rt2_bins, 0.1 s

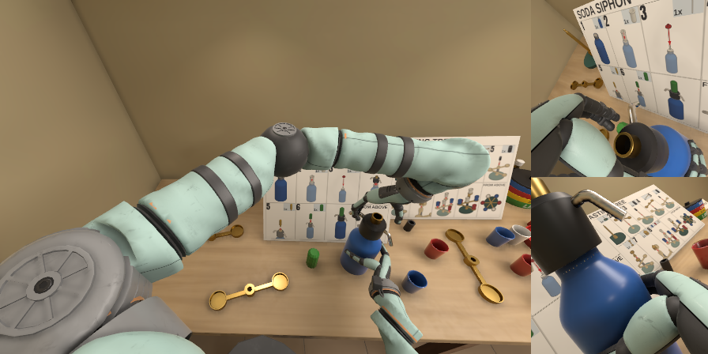R 497 15 95, 45 86 -24, 89 -46 1, 75, tips 14 -4 104, 20 84 103, 6 83 106. L 495 9 233, 2 -20 -98, 14 -97 20, 74, tips 17 3 104, 16 -87 105, 3 -81 105. Base. Head 34 38. Camera 95 48 646, 61 44 -66, 56 -83 -4

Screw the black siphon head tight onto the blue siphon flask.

0 128 128 128 128 128 128 69 128 128 128 128 128 128 128 128 128 128 128 128 128 128 171 35 128 128 128 128 130 128 128 129 129 128 128 128 128 128
